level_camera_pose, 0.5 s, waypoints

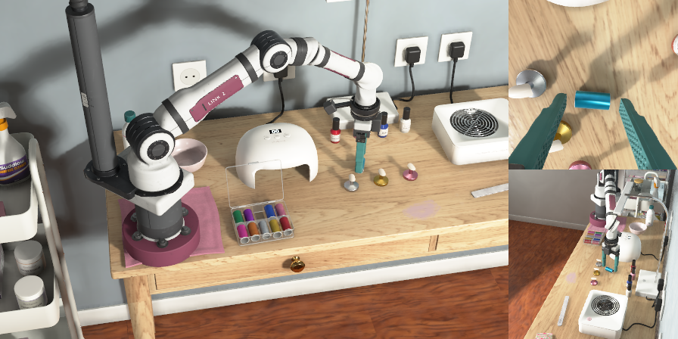R 240 1329 1575, 1 100 0, 20 -1 98, 60. Camera 2119, -1 65 76, 100 1 0
R560832644501600500520499598060

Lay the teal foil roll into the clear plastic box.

R560833644501600501520499598037
